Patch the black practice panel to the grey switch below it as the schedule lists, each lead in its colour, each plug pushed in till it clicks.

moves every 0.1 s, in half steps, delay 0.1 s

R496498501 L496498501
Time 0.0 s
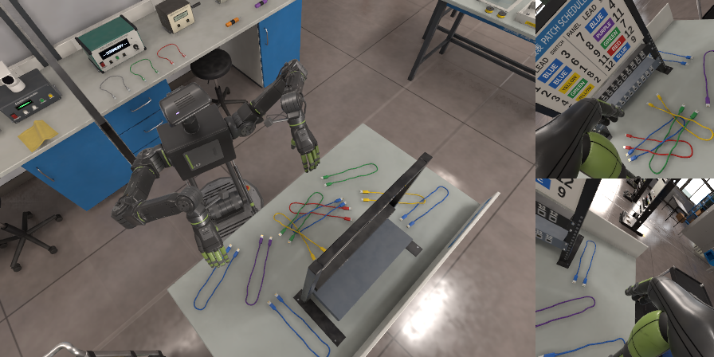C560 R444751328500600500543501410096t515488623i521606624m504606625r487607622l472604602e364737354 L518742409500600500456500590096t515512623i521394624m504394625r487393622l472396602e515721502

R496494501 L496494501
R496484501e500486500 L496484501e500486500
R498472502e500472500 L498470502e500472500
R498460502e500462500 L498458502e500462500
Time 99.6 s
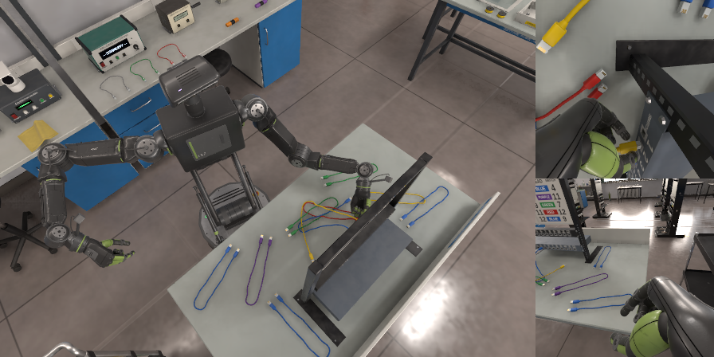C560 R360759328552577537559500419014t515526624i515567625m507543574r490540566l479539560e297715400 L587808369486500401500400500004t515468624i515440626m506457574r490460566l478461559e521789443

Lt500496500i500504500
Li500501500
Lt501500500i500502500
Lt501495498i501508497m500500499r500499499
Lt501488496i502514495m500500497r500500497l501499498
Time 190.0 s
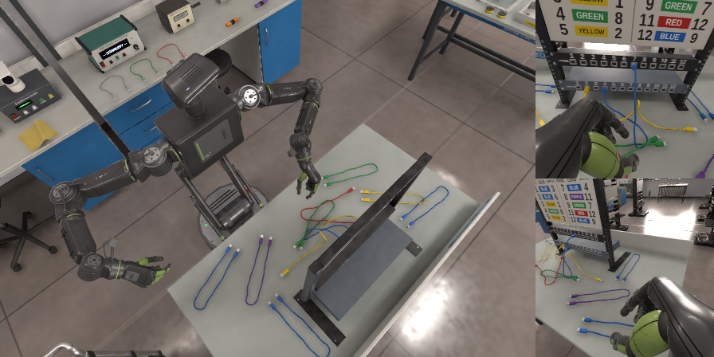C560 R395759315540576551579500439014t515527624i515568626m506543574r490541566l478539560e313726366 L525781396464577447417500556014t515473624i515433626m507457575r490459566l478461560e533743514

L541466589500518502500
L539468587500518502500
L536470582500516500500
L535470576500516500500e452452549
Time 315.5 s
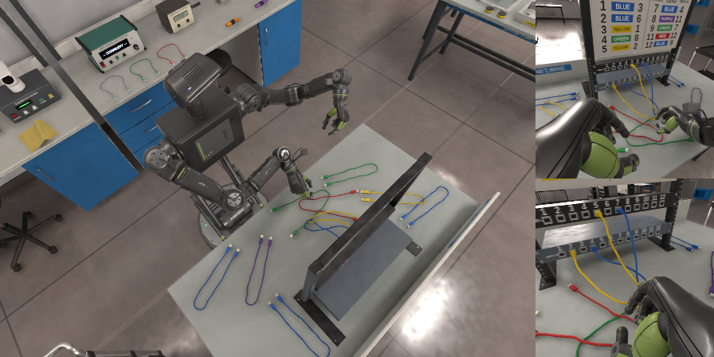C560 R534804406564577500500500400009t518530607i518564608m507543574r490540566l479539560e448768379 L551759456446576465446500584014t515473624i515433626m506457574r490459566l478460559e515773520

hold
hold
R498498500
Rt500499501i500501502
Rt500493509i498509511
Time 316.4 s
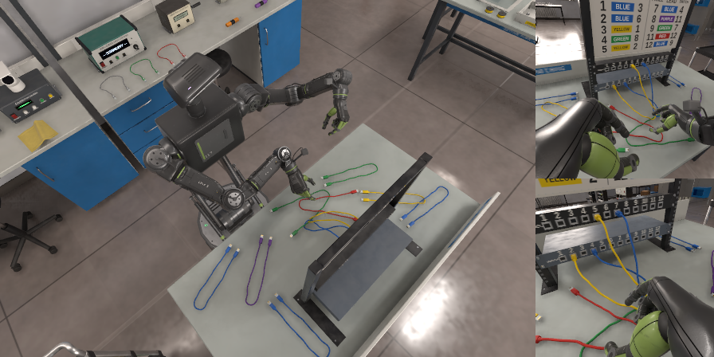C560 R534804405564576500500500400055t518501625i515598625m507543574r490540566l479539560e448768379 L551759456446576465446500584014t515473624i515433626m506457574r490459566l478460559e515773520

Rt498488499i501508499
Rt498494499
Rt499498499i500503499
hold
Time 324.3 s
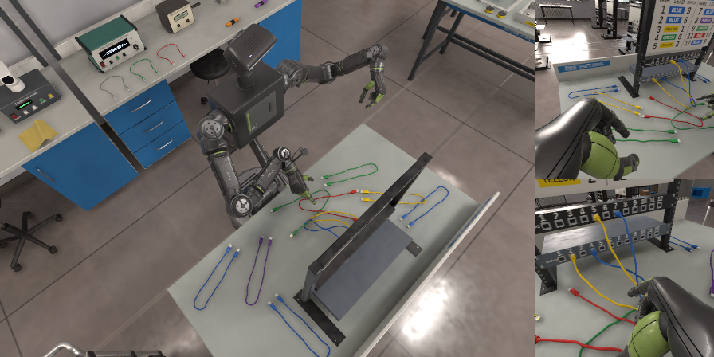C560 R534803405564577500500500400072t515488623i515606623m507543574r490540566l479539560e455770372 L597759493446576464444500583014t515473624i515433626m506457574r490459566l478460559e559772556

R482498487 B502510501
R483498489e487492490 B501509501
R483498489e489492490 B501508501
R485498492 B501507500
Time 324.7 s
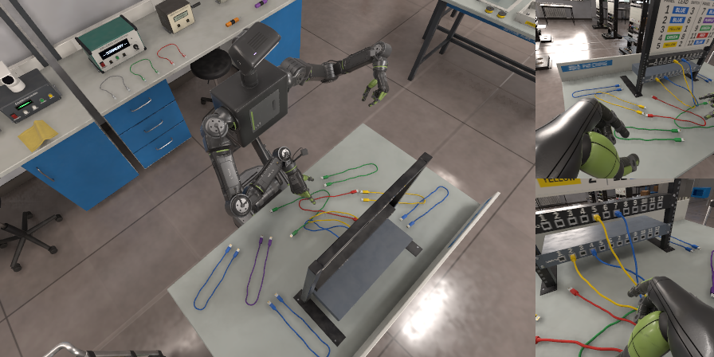C560 R534803405564577500500500400072t515488623i515606623m507543574r490540566l479539560e455769373 L600759495446576464444500583014t515474624i515433626m506457574r490459566l478460559e563773559

R487500492 B500506500
R487498492 B500505500
R489498494 B501505501
R493498495 B501504500
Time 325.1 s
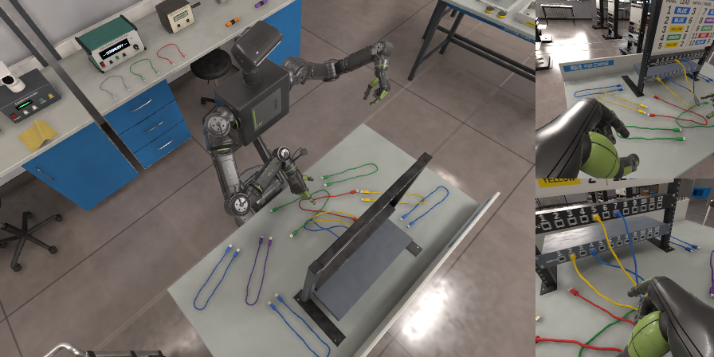C560 R534803405564577500500500400072t515488623i515606623m507543574r490540566l479539560e454769373 L602759497447576464444501583014t515473624i515433626m506457574r490459566l478460559e565773560

R495500495
B500501500
R494498499
hold
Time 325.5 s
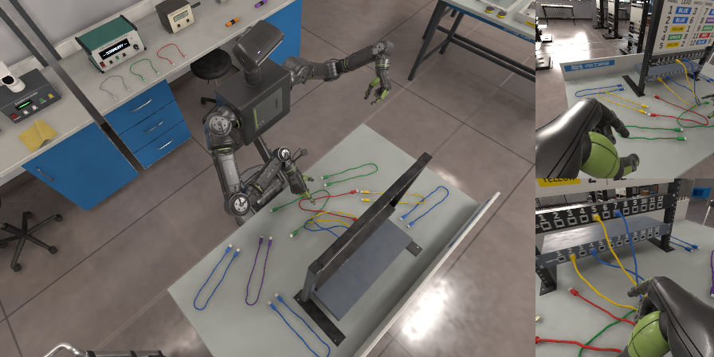C560 R534804405564577500500500400072t515488623i515606623m507543574r490540566l479539560e454768373 L602759497447576464444500583014t515474624i515433626m506457574r490459566l478460559e565773561

hold
hold
hold
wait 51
R510502500500504500500t500517502i500482502
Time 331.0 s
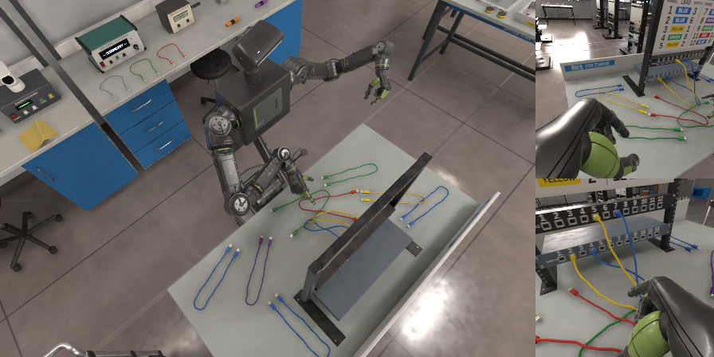C560 R534804405564577500500500400072t515488623i515606623m507543574r490540566l479539560e454768373 L602759497447576464444500583014t515473624i515433626m506457574r490459566l478460559e565773561

R526506500500508500500
R553512500500512500500t500516501i500484501
R575518499500518500500t500511500i500488500
R587522497500522500500t500512500i500488500e580514548
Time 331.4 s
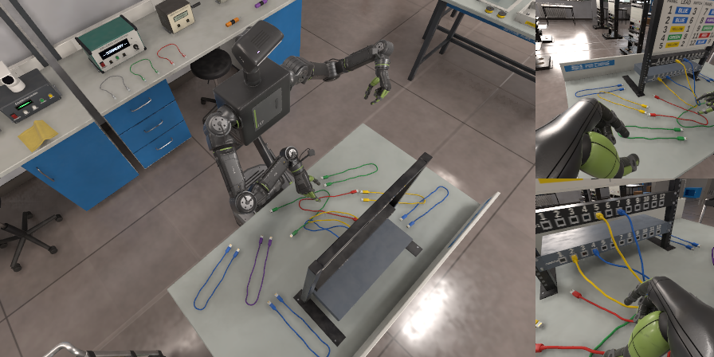C560 R545807404564577494491500400043t515507625i515586625m507543574r490540566l479539560e464772379 L602759497447576464444500583014t515473624i515433626m506457574r490459566l478460559e565773561

R590524495500524498500t500514500i500488500e581508553
R585524487500522498500t500511500i500488500e571506551
R577526475500520500500t500509500i500493500e559504549
R565530461500520500500t500508500i500495500e548500542
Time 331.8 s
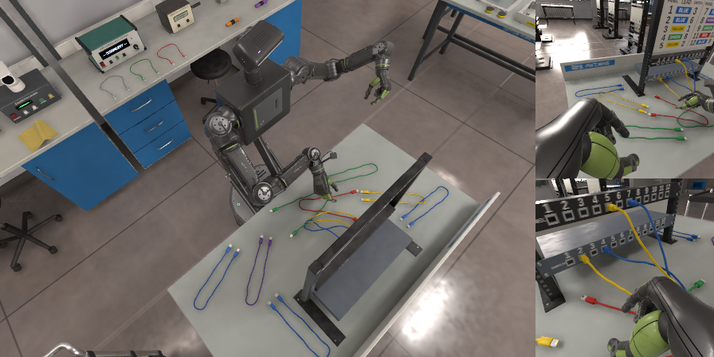C560 R564813401562577484474500403022t515520625i515571626m507543574r490540566l479539560e479773389 L603759497447576464444500583014t515473624i515433626m506457574r490459566l478460559e565773561

R556532452500518500500t500503500i500496500
R545526446498512500500i500499500
R534520447498508498500t500505499i500494499m500500499r500500499
R521512457t500501500i500499500m499500500
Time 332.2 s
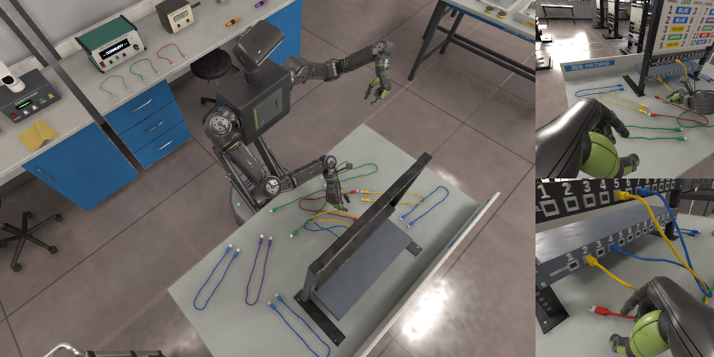C560 R575819390560577477464500407016t515525625i516568625m507543574r490540566l479539560e486773395 L603759497447576464444500583014t515473624i515433626m506457574r490459566l478460559e565773561

R508504471500502500500t500506499i500494499m500500499l500500499
R502498484t500499500i500502500m500500501l500501500
Ri499502500l500500501
R498498500l500500501
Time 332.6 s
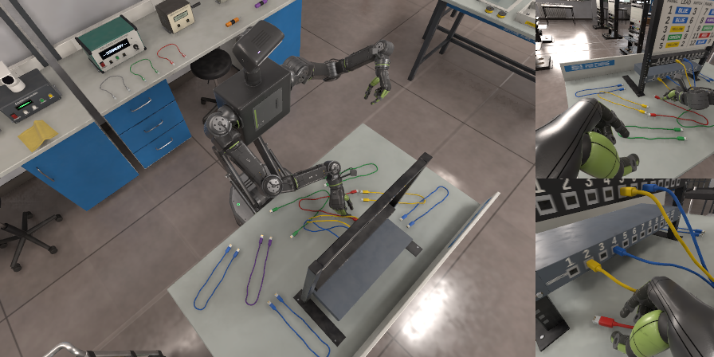C560 R576820386560577476463500407013t515527624i515566625m506543574r490540566l479539559e486773395 L602759497447576464444500583014t515473624i515433626m506457574r490459566l478460559e565773561

Rt500499500i500502500
Ri500502500
hold
hold
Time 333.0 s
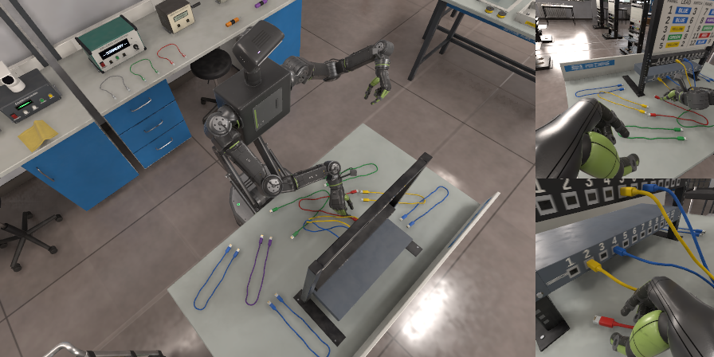C560 R576820386560577476463500407015t515526624i515568625m506543575r490540566l478539560e486773395 L602759497447576464444500583014t515473624i515433626m506457574r490459566l478460559e565773561

Ri500500501
hold
R503500496500498500500
R510506487500496500500i500499500
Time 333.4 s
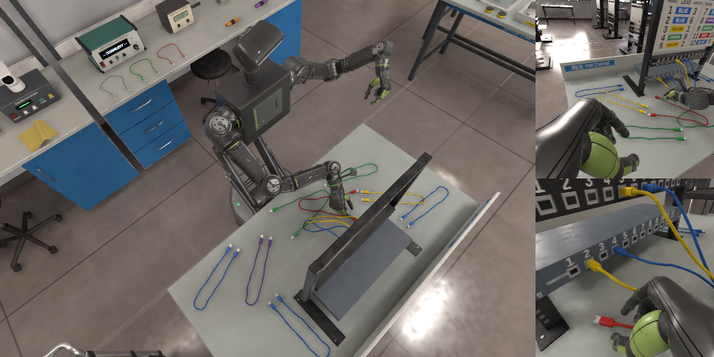C560 R577820386560577477464500407015t515526624i515569626m506543575r490540566l478539560e486773396 L602759497447576464444500583014t515473624i515433626m506457574r490459566l478460559e565773561

R519512479500494498500e510492503
R527520472500492498500i500498499e515490508
R524524475500492500500
R512524486
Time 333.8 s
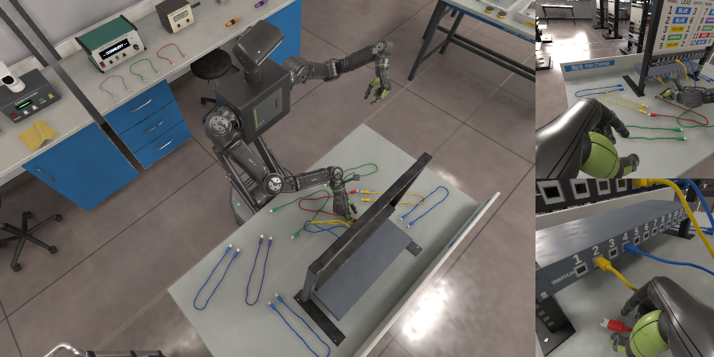C560 R582825380561576480468500405014t515526624i515567625m506543575r490540566l478539560e489771397 L603759497447576464444500583014t515473624i515433626m506457574r490459566l478460559e565773561

R503520496
R498514498
R498508500
hold
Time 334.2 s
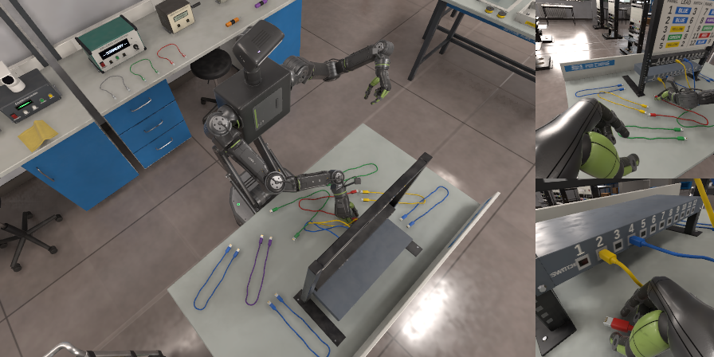C560 R583827380562576480469500405014t516526624i515567625m506543575r490540566l478539560e489772399 L602759497447576464444501583014t515473624i515433626m506457574r490459566l478460559e565773561

R496504499t498500500
hold
Ri499501500
R496502499t497500501
R494498499i499501501
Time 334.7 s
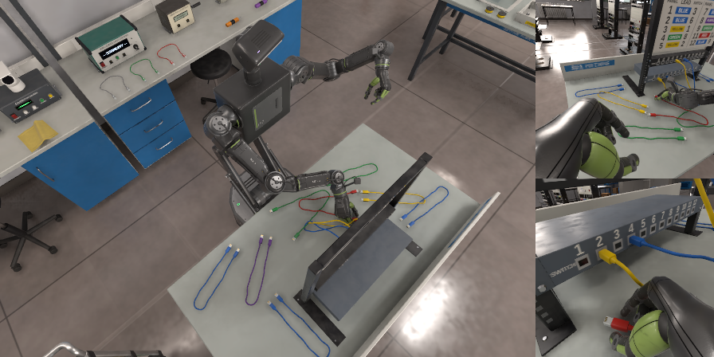C560 R583827380562576480469500405014t516527624i515567625m506543575r490540566l478539560e489772399 L602759497447576464444500583014t515473624i515433626m506457574r490459566l478460559e565773561

R494496499t498504500i500496500
R494496499t499506499
Rt499507500i501493500
Rt500505500
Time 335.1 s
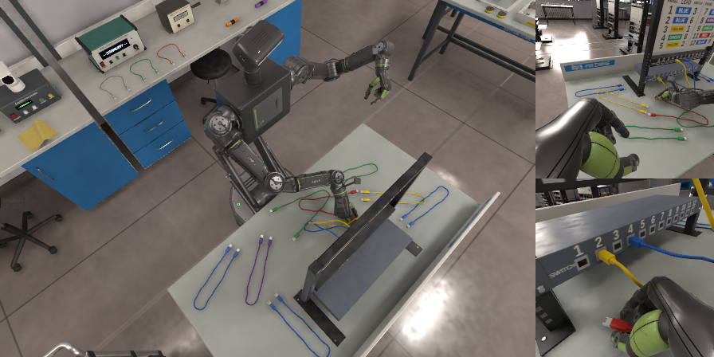C560 R582827380561576480469500405007t515532624i515563625m506543575r490540566l478539560e489772398 L603759497447576464444500583014t515473624i515433626m506457574r490459566l478460559e565773561

Rt500504500i501495500
hold
Rt500505498i501494498m500500499l500500499
Rt500509497i501491497m500500497r500500497l501500497
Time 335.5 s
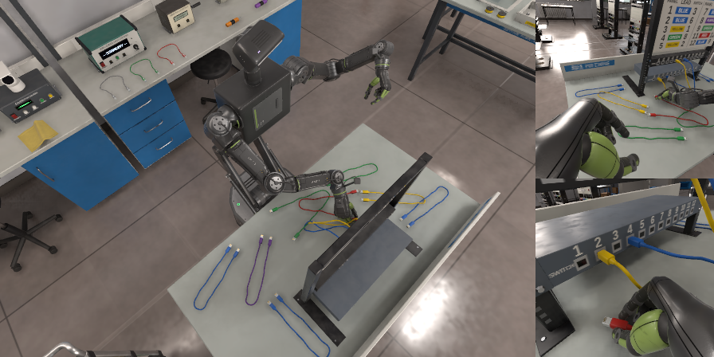C560 R582827380561576480469500405003t515534625i516560626m506543575r490540566l478539560e489772398 L602759497447576464444500583014t515473624i515433626m506457574r490459566l478460559e565773561

R498500500
R498504502m500500497r500500497
R498506502m500500497r500500497l501500497
R498510500t500507498m500500497
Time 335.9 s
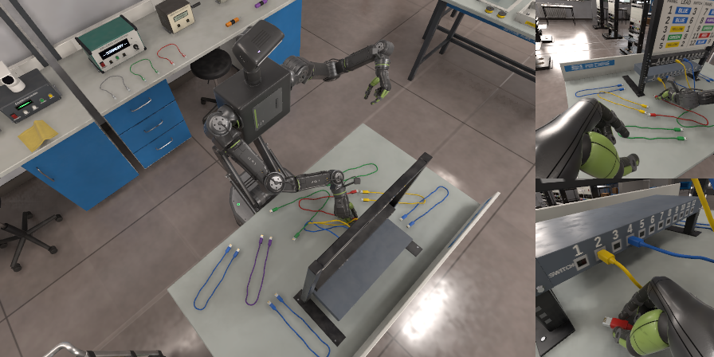C560 R582827380561576480469500405002t516535624i516559625m507544571r490540562l479539556e489772398 L602759497447576464444500583014t515473624i515433626m506457574r490459566l478460559e565773561

R498512500m500500497r500500497
Rm500500497l500501498
hold
Rm500500497r500501498
hold
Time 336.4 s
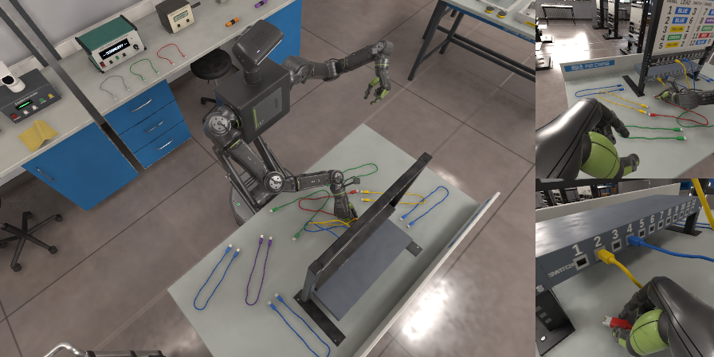C560 R582827380562576480469500405002t516535624i516559625m507544566r490540558l479540553e489773399 L602759497447576464444501583014t515473624i515433626m506457574r490459566l478460559e565773561

R498508500t500511497i502488496m500501498r500501499l500501499
R498502500t501516495i503483494m500501498r500501499
R498500500t501517495l500501499
Rm500500498r500501499l500501499
Rt501517494r499501499l500501499
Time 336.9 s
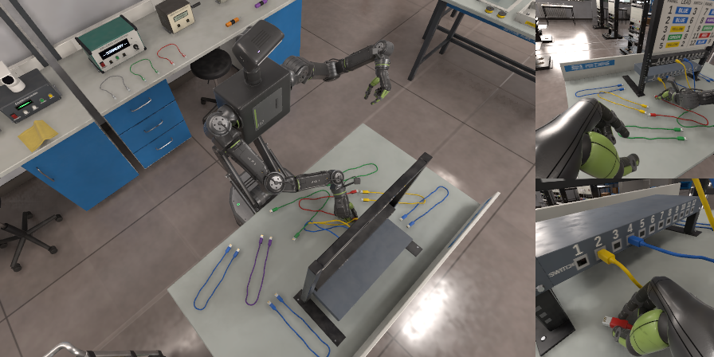C560 R582827380561576480469500405001t516535624i516559625m507545563r490542557l478542552e489773399 L602759497447576464444500583014t515473624i515433626m506457574r490459566l478460559e565773561

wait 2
R493494505i503482493r500501499l500500499
R486488510
R479474517
R472460522e487492476
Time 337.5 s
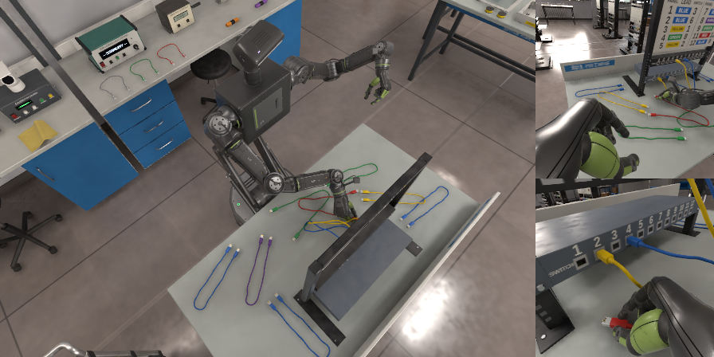C560 R581826381561577480469500405001t516536624i518559626m507545563r490543556l478542551e487773396 L603759497447576464444500583014t515473624i515433626m506457574r490459566l478460559e565773561

R470438512500504500500e490482470
R472422498500510500500e492476471
R474410486500512500500e494470471
R473402480500512500500e497464469
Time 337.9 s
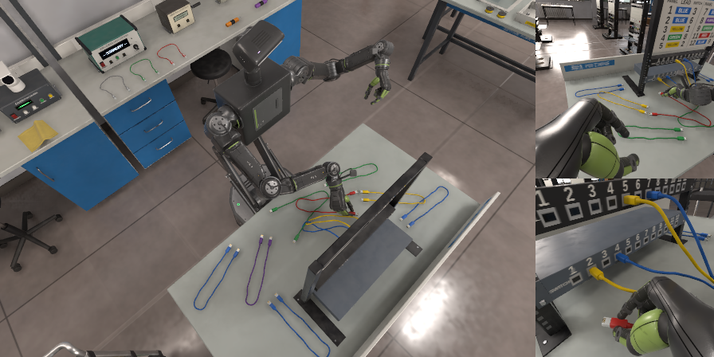C560 R575812383560576477465500406001t515536624i518559626m507545563r490543556l478542551e484768390 L602759497447576464444500583014t515473624i515433626m506457574r490459566l478460559e565773561

R473398478500510500500e495460469
R471400477500508500500e493460469
R467402475500506500500e491460468
R460408470500508500500e485462467
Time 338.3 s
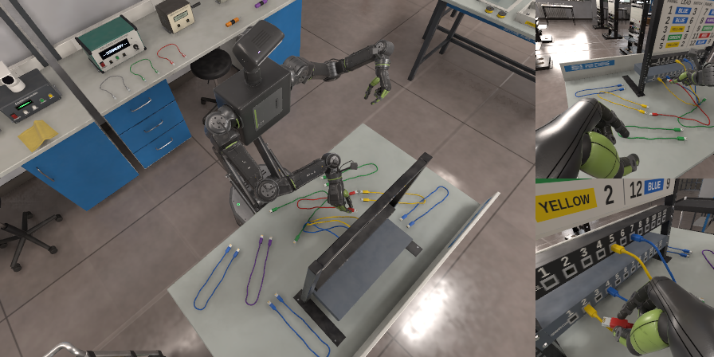C560 R569791378559576473458500409001t515536624i518559626m507545563r490543556l478542551e482760382 L603759497447576464444500583014t515473624i515433626m506457574r490459566l478460559e565773561

R449424462500510500500e473470466
R438446454500512500500e463480466
R427472446500514500500e451492466
R422490440500516500500e439498464
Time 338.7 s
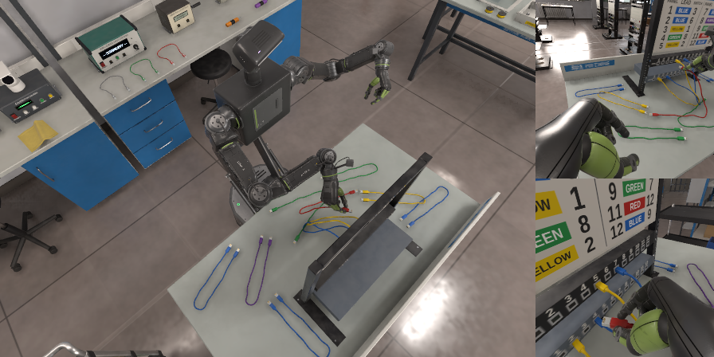C560 R558777370557576469452500412001t515536624i518559626m507545563r490543556l478542551e473755375 L602759497447576464444500583014t515473624i515433626m506457574r490459566l478460559e565773561

R417500437500516500500
R416502439500516500500
R416504439500516500500
R418506439500516502500e431496477
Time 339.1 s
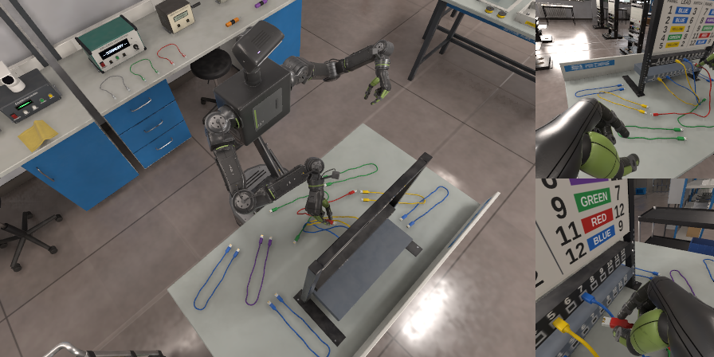C560 R540777356553576463442501419001t515536624i518559626m507545563r490543556l478542551e458757368 L602759497447576464444500583014t515473624i515433626m506457574r490459566l478460559e565773561

R420518441500516502500e430498481
R424530444500514500500e431506490
R429548447500514500500e432512496
R433558449500514500500
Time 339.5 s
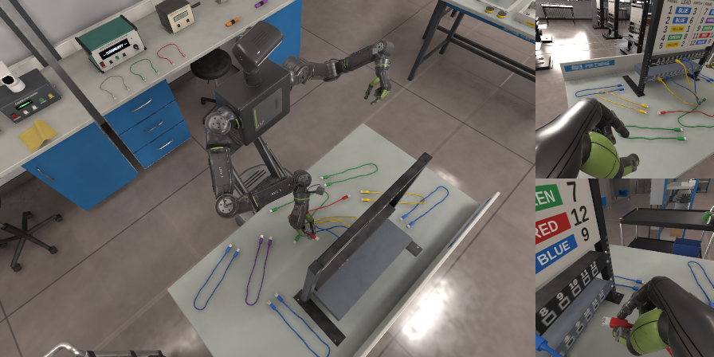C560 R523783343548577457433500426001t515536624i518559626m507545563r490543556l478542551e443757366 L602759497447576464444500583014t515473624i515433626m506457574r490459566l478460559e565773561

R438564452500512500500
R448562454500510500500
R472552455500508500500
R499540455
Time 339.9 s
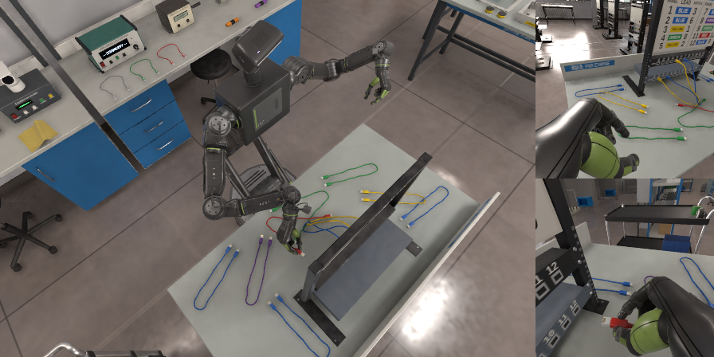C560 R511797333544577453427500432001t515536624i518559626m507545563r490543556l478542551e434761367 L602759497447576464444500583014t515473624i515433626m506457574r490459566l478460559e565773561

R523530457500502500500e526502500
R533524456
R539516457
R534514461
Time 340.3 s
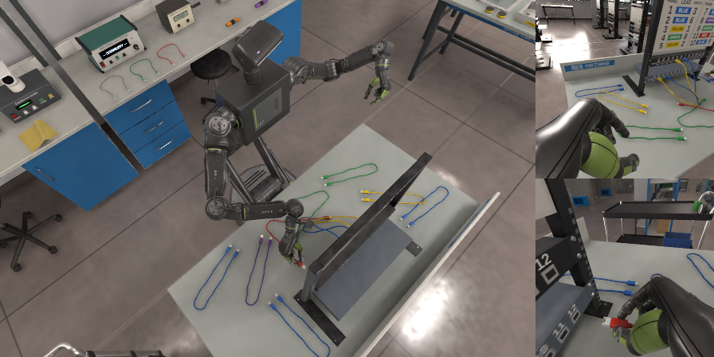C560 R517803323543577453426500433001t515536624i518559626m507545563r490543556l478542551e441762368 L603759497447576464444500583014t515473624i515433626m506457574r490459566l478460559e565773561

R525510471
R515506482
R507500491
hold
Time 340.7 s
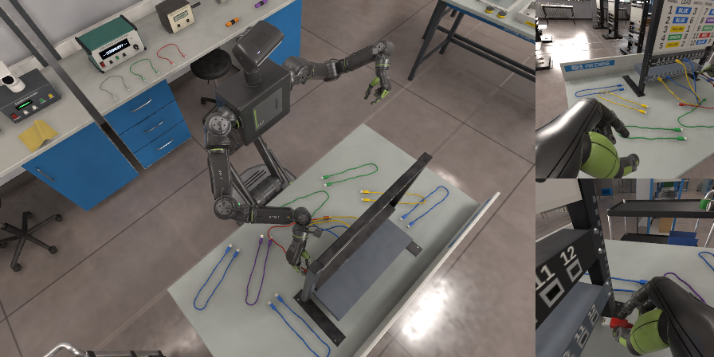C560 R522806317543577453426500433001t515536624i518559626m507545563r490543556l478542551e446763368 L602759497447576464444500583014t515474624i515433626m506457574r490459566l478460559e565773561

hold
hold
hold
hold
hold
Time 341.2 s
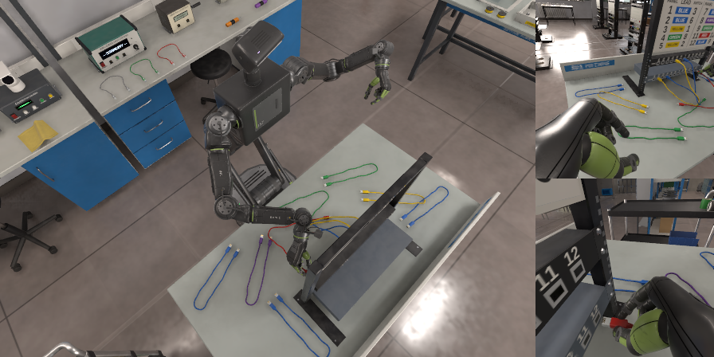C560 R522806317544577453426500433001t515536624i518559626m507545563r490543556l478542551e446763368 L602759497447576464444500583014t515473624i515433626m506457574r490459566l478460559e565773561

R500498498503506496500
R503498496505512495500
R505498495505512497500
R505498495502506498500
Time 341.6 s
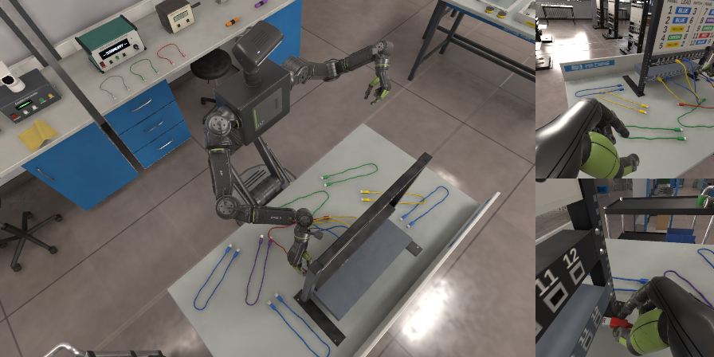C560 R523806316543577452423504437001t515536624i518559626m507545563r490543556l478542551e449763369 L602759497447576464444500583014t515473624i515433626m506457574r490459566l478460559e565773561

R503498496500502498500
hold
hold
hold
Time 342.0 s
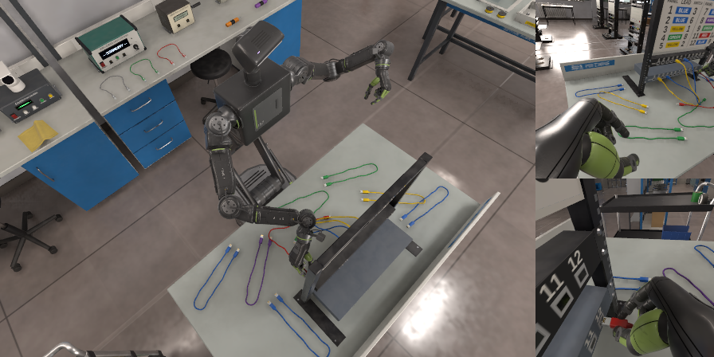C560 R524806316542577452421504438001t515536624i518559626m507545563r490543556l478542551e449763369 L602759497447576464444500583014t515474624i515433626m506457574r490459566l478460559e565773561

hold
R498498498
R501496496
R503496494
R503498494
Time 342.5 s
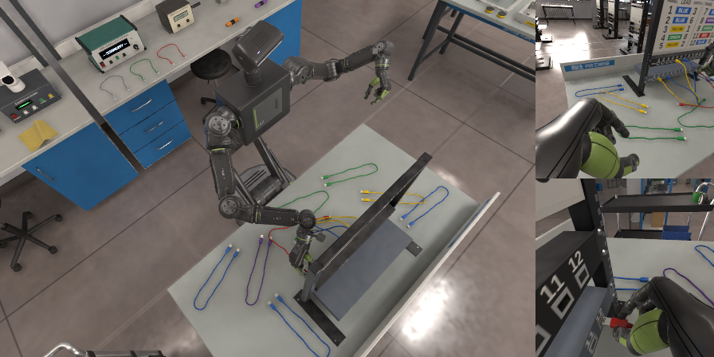C560 R524805315542577452421504438001t515536624i518559626m507545563r490543556l478542551e450763369 L602759497447576464444500583014t515474624i515433626m506457574r490459566l478460559e565773561

hold
hold
hold
R502498498
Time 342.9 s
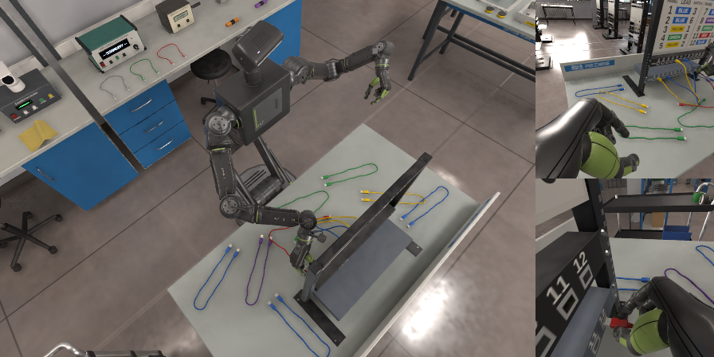C560 R525805314542577452421504438001t515536624i518559626m507545563r490543556l478542551e450763369 L602759497447576464444500583014t515473624i515433626m506457574r490459566l478460559e565773561

R505498497
R505498497
R505498497
R505498497
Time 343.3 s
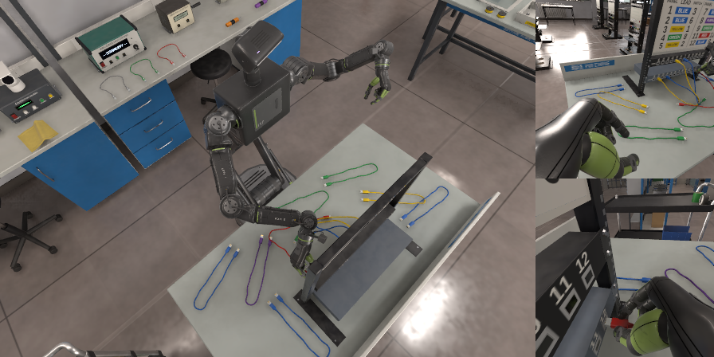C560 R525805314542577451421504439001t514536624i518559626m507545563r490543556l478542551e451763369 L602759497447576464444500583014t515473624i515433626m506457574r490459566l478460559e565773561

hold
hold
R509498497t505524490i503474488
R513498496t506531485i505468483
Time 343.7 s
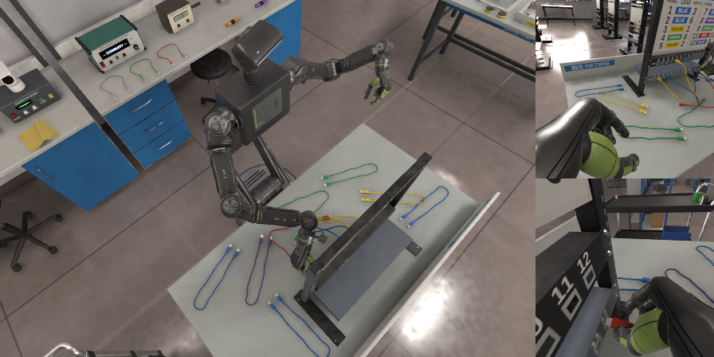C560 R526805314542577451421504439001t514536624i517559626m507545563r490543556l478542551e452763370 L602759497447576464444501583014t515473624i515433626m506457574r490459566l478460559e565773561

R515498496i505467483
R516498498
R519500497
R523500493
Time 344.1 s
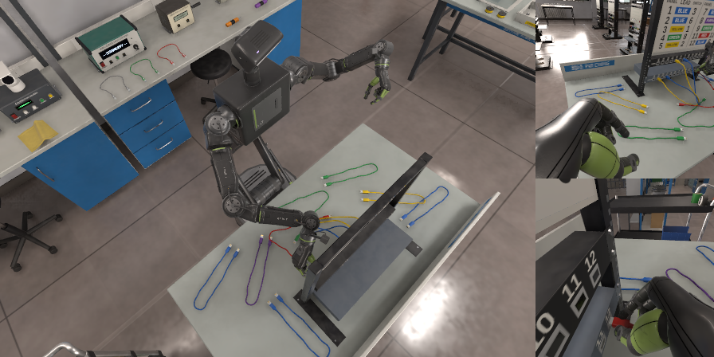C560 R527805313541577451421504439000t514538623i516560626m507545563r490543556l478542551e454763370 L602759497447576464444501583014t515473624i516433626m506457574r490459566l478460559e565773561

R524500491
R526502492
R523504493e518492501
R521502495
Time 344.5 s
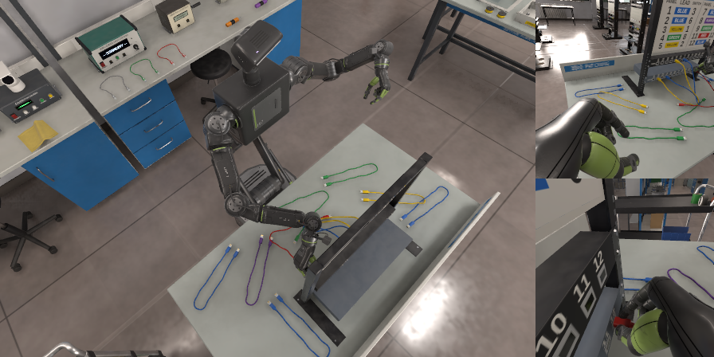C560 R528805312541577451420504440000t512539623i515561626m507545563r490543556l478542551e457762370 L602759498447576464444501583014t515473624i515433626m506457574r490459566l478460559e565773561

R521502495
hold
hold
R512502498
R504502499
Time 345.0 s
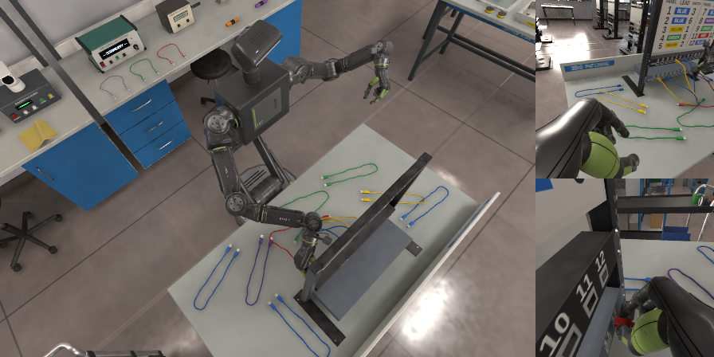C560 R528805312541577451420504440000t512540622i515562626m507545563r490543556l478542551e457761370 L602759498447576464444501583014t515473624i515433626m506457574r490459566l478460559e565773561

R498502500t507528486
R494502501
R496500499
R496500499
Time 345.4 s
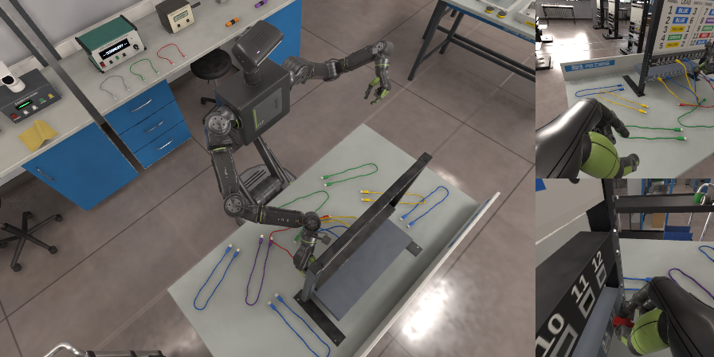C560 R528805313542577451421504438000t513539623i516561626m507545563r490543556l478542551e454762369 L603759497447576464444500583014t515473624i515433626m506457574r490459566l478460559e565773561

hold
hold
R498500498
R500500498t504523490i505474488
R500500498t501508497i501491497
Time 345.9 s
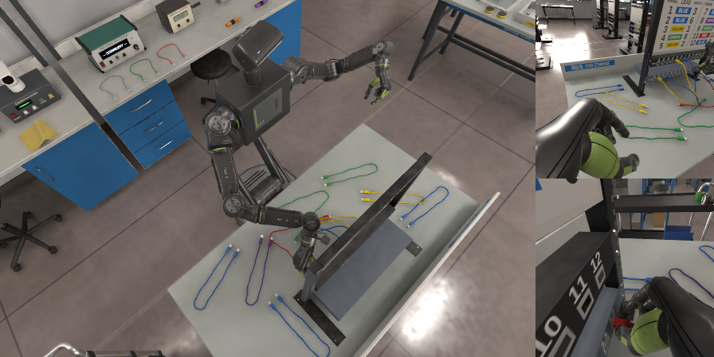C560 R528805312542577451421504438000t513538623i515560626m507545563r490543556l478542551e454762369 L602759497447576464444500583014t515473624i515433626m506457574r490459566l478460559e565773561

Rt500499500i500501500
Rt500497500i500503500
Rt501496500i500504500
hold
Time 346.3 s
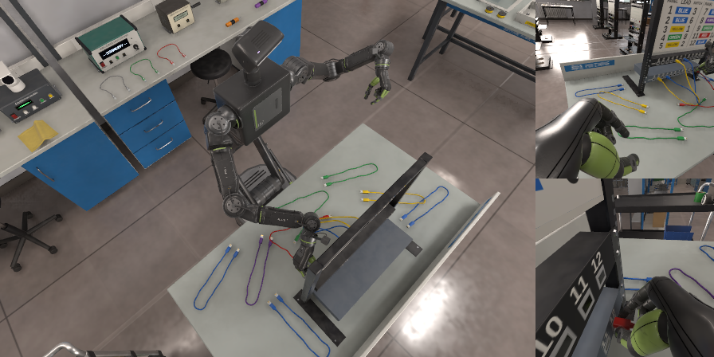C560 R528805312542577452421504438004t513535623i515563626m507545563r490543556l478542551e454762370 L602759497447576464444500583014t515473624i515433626m506457574r490459566l478460559e565773561

hold
Rt501498501i500500499m500498503r500499504l500500502
Rt501498501i500499500m500499507l501498505
Rt501498501i500498500m500500506r500497504l501497505
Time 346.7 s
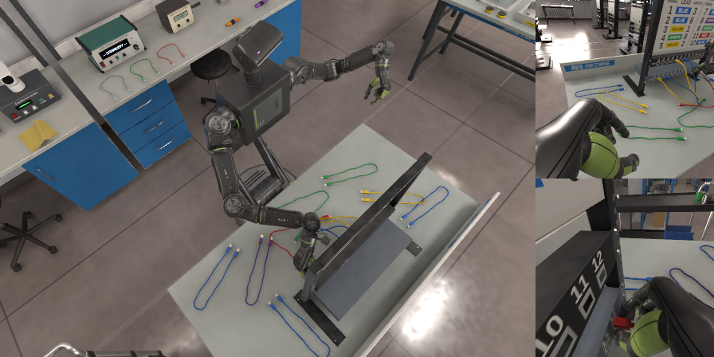C560 R528805312542577452421504438007t514532624i515565625m507543566r490542559l478542553e454762370 L602759497447576464444500583014t515473624i515433626m506457574r490459566l478460559e565773561

Rm500500504r500499505l501499504
Rt501499500m500500502r500499505l500500503
Rm499500502l500500503
Rm499501503
